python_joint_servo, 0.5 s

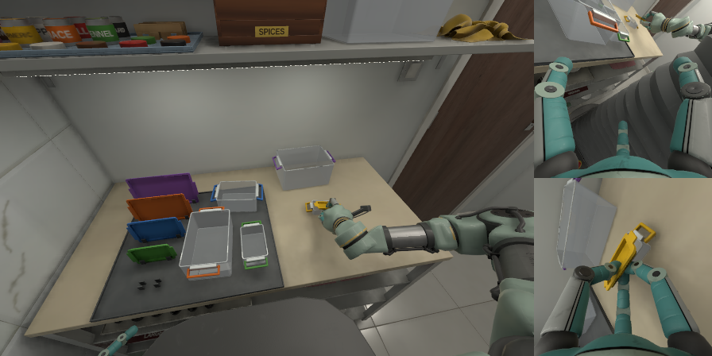R joints 60 58 -100 126 24 -93 -49, 513 -310 79, 82 -18 -54, -53 12 -84, 0, tips 0 -10 146, 6 4 146, -5 4 146. L joints -58 26 31 138 -90 67 -117, 182 218 112, 52 -79 -32, -9 -43 90, 142, tips 0 82 147, 71 -41 147, -71 -41 147. Torso joints 455. Base. Camera 105 -14 638, 73 -12 -67, -17 -99 0
right.servo_j([1.053, 1.019, -1.742, 2.203, 0.421, -1.628, -0.848])
right.gripper.move(0.000)
right.move_thumb(0.000, -0.010, 0.146)
right.move_index(0.006, 0.004, 0.146)
right.move_middle(-0.005, 0.004, 0.146)
left.servo_j([-1.007, 0.447, 0.541, 2.406, -1.566, 1.170, -2.050])
left.gripper.move(0.142)
left.move_thumb(0.000, 0.082, 0.147)
left.move_index(0.071, -0.041, 0.147)
left.move_middle(-0.071, -0.041, 0.147)
torso.move(0.455)
base.move(0.000, 0.000, 0.000)

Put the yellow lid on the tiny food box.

right.servo_j([1.018, 0.971, -1.757, 2.067, 0.326, -1.518, -0.841])
right.gripper.move(0.015)
right.move_thumb(0.000, 0.008, 0.135)
right.move_index(-0.016, -0.009, 0.129)
right.move_middle(0.019, -0.010, 0.127)
